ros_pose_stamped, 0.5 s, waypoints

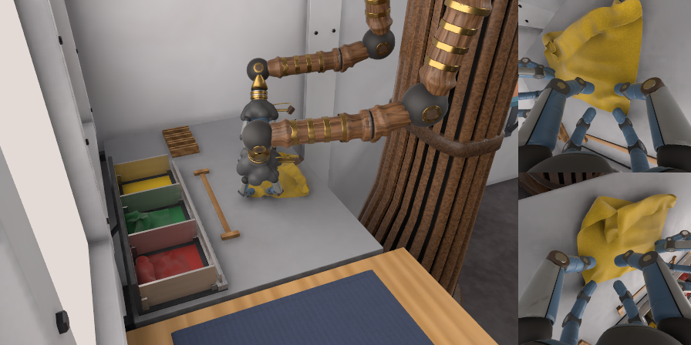R 416 -237 31, 19 50 -85, 87 32 38, 55, tips 0 -35 178, 38 0 179, 0 39 179, -37 1 178. L 480 -64 31, -19 -49 -85, -46 81 -36, 56, tips 0 37 178, 39 0 179, 0 -38 179, -37 -1 178. Base. Camera 867 998 794, -29 -79 -54, -94 35 -2
right_pose: {position: {x: 0.4164, y: -0.2373, z: 0.0305}, orientation: {x: -0.516, y: -0.811, z: -0.271, w: 0.058}}
right_gripper: {position: 0.0546}
right_thumb: {thumb_x: 0.0000, thumb_y: -0.0354, thumb_z: 0.1777}
right_index: {index_x: 0.0382, index_y: -0.0002, index_z: 0.1787}
right_middle: {middle_x: 0.0000, middle_y: 0.0388, middle_z: 0.1786}
right_ring: {ring_x: -0.0373, ring_y: 0.0008, ring_z: 0.1782}
left_pose: {position: {x: 0.4800, y: -0.0643, z: 0.0312}, orientation: {x: 0.208, y: -0.939, z: 0.228, w: 0.153}}
left_gripper: {position: 0.0560}
left_thumb: {thumb_x: 0.0000, thumb_y: 0.0375, thumb_z: 0.1780}
left_index: {index_x: 0.0389, index_y: 0.0002, index_z: 0.1786}
left_middle: {middle_x: 0.0002, middle_y: -0.0382, middle_z: 0.1787}
left_ring: {ring_x: -0.0374, ring_y: -0.0007, ring_z: 0.1785}
base: {forward: 0.0000, left: 0.0000, turn_left: 0.000}

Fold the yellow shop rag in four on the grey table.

right_pose: {position: {x: 0.4156, y: -0.2419, z: 0.0260}, orientation: {x: -0.516, y: -0.811, z: -0.271, w: 0.057}}
right_gripper: {position: 0.0405}
right_thumb: {thumb_x: 0.0000, thumb_y: -0.0289, thumb_z: 0.1787}
right_index: {index_x: 0.0291, index_y: -0.0002, index_z: 0.1788}
right_middle: {middle_x: 0.0000, middle_y: 0.0301, middle_z: 0.1787}
right_ring: {ring_x: -0.0302, ring_y: -0.0002, ring_z: 0.1790}
left_pose: {position: {x: 0.4823, y: -0.0588, z: 0.0266}, orientation: {x: 0.208, y: -0.939, z: 0.229, w: 0.152}}
left_gripper: {position: 0.0405}
left_thumb: {thumb_x: 0.0000, thumb_y: 0.0297, thumb_z: 0.1789}
left_index: {index_x: 0.0318, index_y: 0.0002, index_z: 0.1787}
left_middle: {middle_x: 0.0002, middle_y: -0.0291, middle_z: 0.1788}
left_ring: {ring_x: -0.0307, ring_y: 0.0004, ring_z: 0.1792}
base: {forward: 0.0001, left: -0.0002, turn_left: 0.000}
